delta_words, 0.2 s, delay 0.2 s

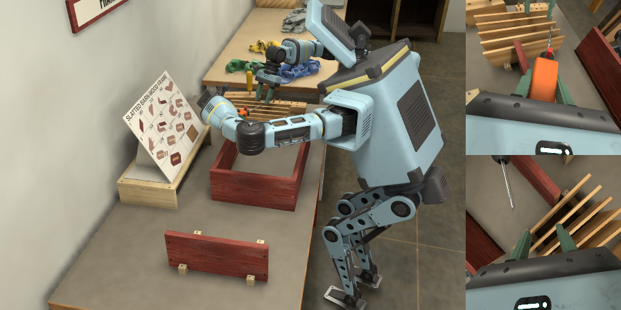R 100 934 1876, -30 91 -29, -70 0 71, 50. L -9 928 1710, 54 64 54, 70 1 -71, 42. Base. Camera 1117, -2 55 84, 100 3 0

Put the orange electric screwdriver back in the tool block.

R near 1 tipaway 0 L up 1 near 1 tipaway 0 close 10 B513446398
